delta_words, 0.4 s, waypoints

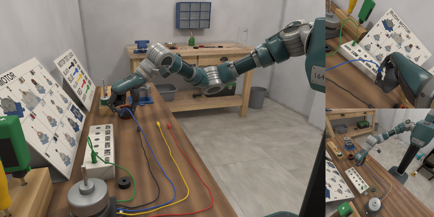R -137 290 654, -20 98 -5, -91 -20 -35, 1, tips 18 34 106, 19 57 107, 7 45 63, -10 42 57, -22 42 51. Base. Camera 1222, 0 38 92, 100 1 0

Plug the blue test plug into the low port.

R left 30 down 1 near 61 tipnear 14 cw 7 tipright 6 close 1t501511494i502490494m500500500r500501499l501499500 B500500500
